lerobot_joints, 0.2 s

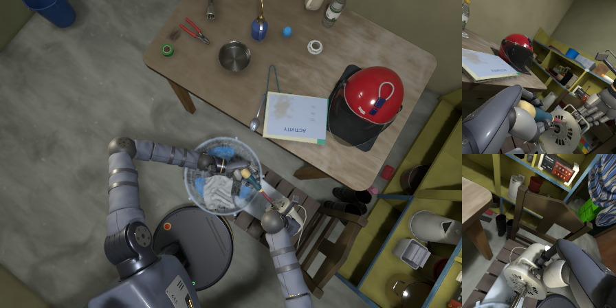R joints 98 0 -112 81 -100 88 -27, 549 35 887, 9 23 -97, 40 -90 -18, 0, tips 16 44 123, 21 51 126, 5 47 122, -12 44 120, -27 49 109. L joints 17 69 -53 108 51 17 82, 499 209 875, 23 -94 -25, -97 -21 -12, 13, tips 23 -30 123, 24 -60 125, 5 -56 123, -10 -44 56, -22 -41 51. Torso joints 653. Camera 413 237 1897, 5 12 -99, 89 -45 -1
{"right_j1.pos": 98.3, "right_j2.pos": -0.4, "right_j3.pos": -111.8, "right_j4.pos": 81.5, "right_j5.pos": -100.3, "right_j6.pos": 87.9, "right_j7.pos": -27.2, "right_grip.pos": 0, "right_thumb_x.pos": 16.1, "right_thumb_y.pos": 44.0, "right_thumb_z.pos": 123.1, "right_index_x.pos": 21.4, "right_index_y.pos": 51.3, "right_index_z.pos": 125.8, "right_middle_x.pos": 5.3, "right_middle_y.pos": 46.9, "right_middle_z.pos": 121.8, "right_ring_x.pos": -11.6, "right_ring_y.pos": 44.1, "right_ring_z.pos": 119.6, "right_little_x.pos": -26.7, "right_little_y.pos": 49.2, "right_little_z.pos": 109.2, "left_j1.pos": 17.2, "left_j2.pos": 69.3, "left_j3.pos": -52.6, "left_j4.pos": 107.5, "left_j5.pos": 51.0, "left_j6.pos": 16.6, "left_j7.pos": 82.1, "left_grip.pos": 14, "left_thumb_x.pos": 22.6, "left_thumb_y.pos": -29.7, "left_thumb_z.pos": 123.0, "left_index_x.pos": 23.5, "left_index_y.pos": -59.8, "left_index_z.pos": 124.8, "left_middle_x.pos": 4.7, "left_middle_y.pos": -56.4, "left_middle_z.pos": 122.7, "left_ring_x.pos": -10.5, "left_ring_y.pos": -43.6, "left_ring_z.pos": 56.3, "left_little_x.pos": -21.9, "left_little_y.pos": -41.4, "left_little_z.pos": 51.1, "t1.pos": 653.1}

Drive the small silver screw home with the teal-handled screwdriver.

{"right_j1.pos": 97.8, "right_j2.pos": -0.8, "right_j3.pos": -112.0, "right_j4.pos": 80.8, "right_j5.pos": -100.3, "right_j6.pos": 87.6, "right_j7.pos": -27.4, "right_grip.pos": 0, "right_thumb_x.pos": 18.1, "right_thumb_y.pos": 74.6, "right_thumb_z.pos": 106.0, "right_index_x.pos": 17.6, "right_index_y.pos": 23.2, "right_index_z.pos": 110.2, "right_middle_x.pos": 5.1, "right_middle_y.pos": 42.7, "right_middle_z.pos": 119.4, "right_ring_x.pos": -10.9, "right_ring_y.pos": 40.8, "right_ring_z.pos": 117.9, "right_little_x.pos": -25.3, "right_little_y.pos": 46.3, "right_little_z.pos": 108.4, "left_j1.pos": 24.0, "left_j2.pos": 72.8, "left_j3.pos": -55.5, "left_j4.pos": 113.4, "left_j5.pos": 65.5, "left_j6.pos": -3.0, "left_j7.pos": 95.0, "left_grip.pos": 0, "left_thumb_x.pos": 21.6, "left_thumb_y.pos": -59.7, "left_thumb_z.pos": 110.0, "left_index_x.pos": 20.7, "left_index_y.pos": -43.5, "left_index_z.pos": 118.4, "left_middle_x.pos": 5.0, "left_middle_y.pos": -45.3, "left_middle_z.pos": 116.7, "left_ring_x.pos": -10.5, "left_ring_y.pos": -43.4, "left_ring_z.pos": 56.0, "left_little_x.pos": -21.2, "left_little_y.pos": -41.0, "left_little_z.pos": 51.6, "t1.pos": 652.9}
